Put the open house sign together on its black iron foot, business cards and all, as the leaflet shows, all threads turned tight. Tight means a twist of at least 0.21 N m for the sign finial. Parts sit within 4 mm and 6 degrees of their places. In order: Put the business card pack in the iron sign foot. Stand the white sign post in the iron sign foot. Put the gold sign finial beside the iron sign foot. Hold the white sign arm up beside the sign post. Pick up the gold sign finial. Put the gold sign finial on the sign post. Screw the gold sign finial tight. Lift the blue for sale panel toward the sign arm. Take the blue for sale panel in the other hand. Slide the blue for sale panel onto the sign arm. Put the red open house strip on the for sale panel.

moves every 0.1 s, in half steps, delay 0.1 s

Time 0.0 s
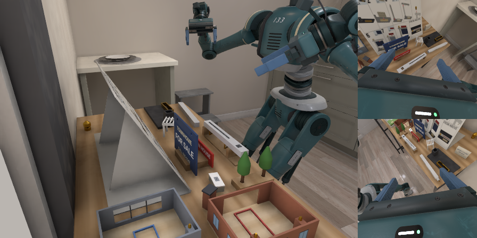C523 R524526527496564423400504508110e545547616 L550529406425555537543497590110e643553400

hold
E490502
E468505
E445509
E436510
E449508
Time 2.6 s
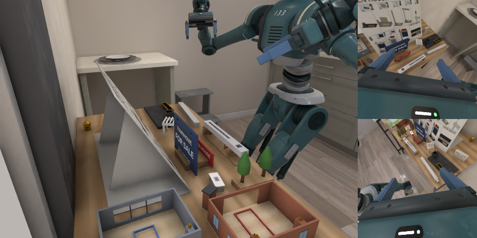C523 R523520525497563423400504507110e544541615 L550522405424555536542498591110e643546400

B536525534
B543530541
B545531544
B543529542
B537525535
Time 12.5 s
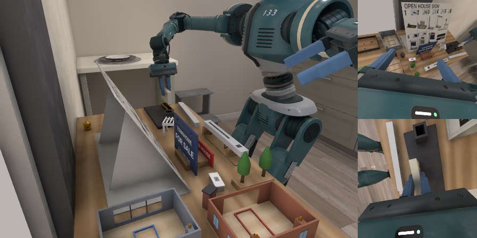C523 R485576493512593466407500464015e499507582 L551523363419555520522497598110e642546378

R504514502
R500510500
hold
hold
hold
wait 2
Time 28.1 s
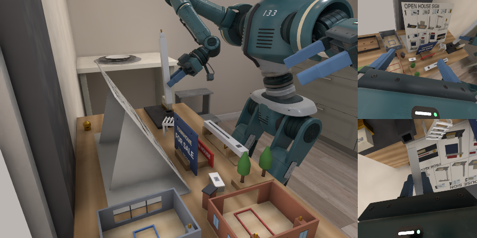C523 R487556463423555469533493406021e497478529 L550523363419555520522497598110e642547378

R498520499507496508500
R500520500
R500516500500500500500
R499510502
hold
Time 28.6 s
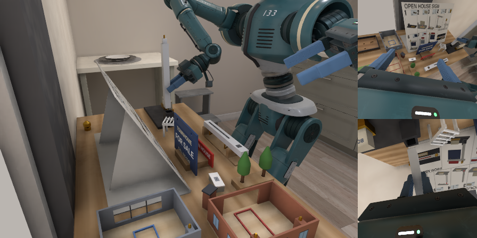C523 R487561463421553470535500406021e497481524 L550523363419555520522497598110e642547378

hold
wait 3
R503502499502500501500
hold
R503504497
R503508497
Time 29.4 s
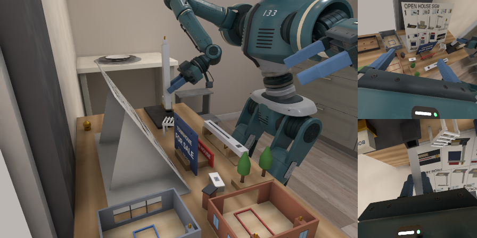C523 R487562463421553471535501406021e497482523 L550523363419555520522497598110e642547378

R504510500500498500500
R503512499
R503512499
R500510500
R500508500
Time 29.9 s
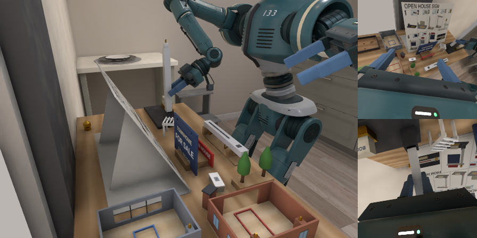C523 R488565463421553470536501407021e497484521 L550523363419555520522497598110e642547378

hold
hold
hold
R500500500499500502500
hold
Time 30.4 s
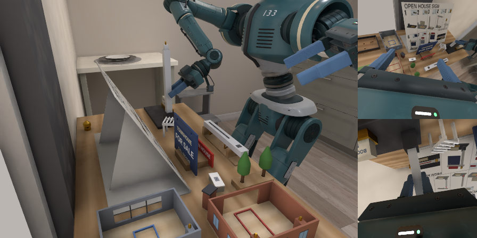C523 R488566463421554470536501407021e496485521 L550523363419555520522497598110e642547378

hold
R498506499
R498512499
R498520499
R500528500
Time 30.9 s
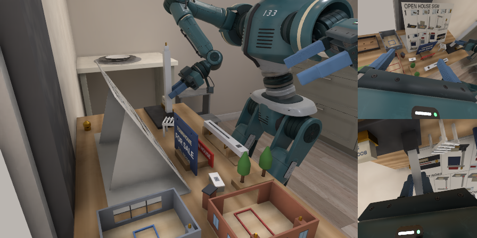C523 R488567463421553470536501407021e496486520 L551523363419555520522497598110e642547378

R500532500
R498532499
R498524499
R498514499
R498506499
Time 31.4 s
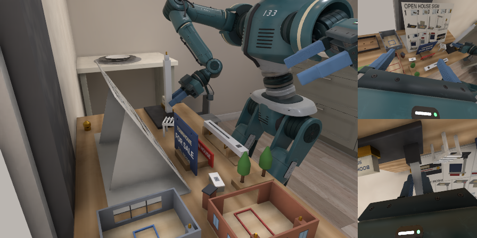C523 R488575463421553470536501407021e495492517 L551523363419555520522497598110e642547378

hold
hold
R498502499500500500525
hold
hold
